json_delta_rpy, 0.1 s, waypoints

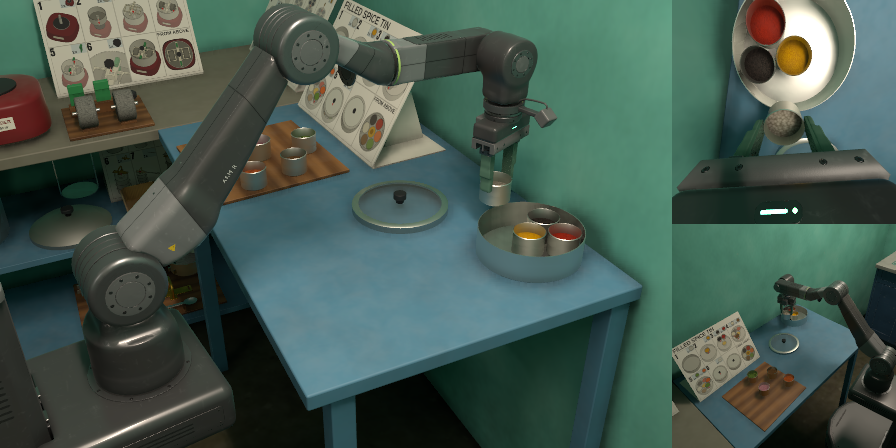R 733 -79 112, -1 0 -100, -97 -26 0, 56. Base. Camera -105 -955 743, 42 74 -52, 86 -51 -4

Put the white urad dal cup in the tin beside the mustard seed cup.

{"arm": {"position": {"x": 8.8, "y": -35.4, "z": -1.7}, "rotation": {"roll": 0.0, "pitch": 0.0, "yaw": -6.1}, "grip": 0.42}, "base": {"forward": 0.2, "left": 0.0, "turn_left": 0.0}}
